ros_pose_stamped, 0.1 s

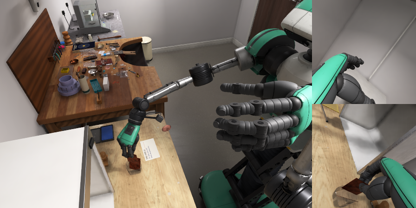R 671 -49 135, 10 11 -99, 64 75 15, 0, tips 14 45 122, 22 55 125, 7 57 124, -10 42 56, -22 42 51. L 500 267 659, 86 -50 -11, -50 -81 -31, 96, tips 15 12 123, 21 -106 124, 4 -106 125, -13 -107 122, -28 -104 102. Camera 645 467 854, -13 -74 -66, -97 22 -5
right_pose: {position: {x: 0.6708, y: -0.0491, z: 0.1353}, orientation: {x: 0.344, y: 0.936, z: 0.068, w: 0.028}}
right_gripper: {position: 0.0000}
right_thumb: {thumb_x: 0.0144, thumb_y: 0.0446, thumb_z: 0.1224}
right_index: {index_x: 0.0225, index_y: 0.0545, index_z: 0.1248}
right_middle: {middle_x: 0.0066, middle_y: 0.0567, middle_z: 0.1241}
right_ring: {ring_x: -0.0097, ring_y: 0.0425, ring_z: 0.0562}
right_little: {little_x: -0.0219, little_y: 0.0417, little_z: 0.0513}
left_pose: {position: {x: 0.4996, y: 0.2670, z: 0.6591}, orientation: {x: 0.679, y: -0.304, z: 0.664, w: 0.069}}
left_gripper: {position: 0.0960}
left_thumb: {thumb_x: 0.0150, thumb_y: 0.0120, thumb_z: 0.1231}
left_index: {index_x: 0.0211, index_y: -0.1057, index_z: 0.1242}
left_middle: {middle_x: 0.0040, middle_y: -0.1062, middle_z: 0.1253}
left_ring: {ring_x: -0.0126, ring_y: -0.1069, ring_z: 0.1215}
left_little: {little_x: -0.0281, little_y: -0.1044, little_z: 0.1022}

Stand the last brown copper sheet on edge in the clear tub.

right_pose: {position: {x: 0.6754, y: -0.0472, z: 0.1269}, orientation: {x: 0.340, y: 0.938, z: 0.064, w: 0.026}}
right_thumb: {thumb_x: 0.0169, thumb_y: 0.0561, thumb_z: 0.1175}
right_index: {index_x: 0.0212, index_y: 0.0456, index_z: 0.1208}
right_middle: {middle_x: 0.0057, middle_y: 0.0507, middle_z: 0.1216}
right_ring: {ring_x: -0.0097, ring_y: 0.0426, ring_z: 0.0559}
right_little: {little_x: -0.0213, little_y: 0.0408, little_z: 0.0520}
left_pose: {position: {x: 0.4988, y: 0.2661, z: 0.6595}, orientation: {x: 0.679, y: -0.304, z: 0.665, w: 0.069}}
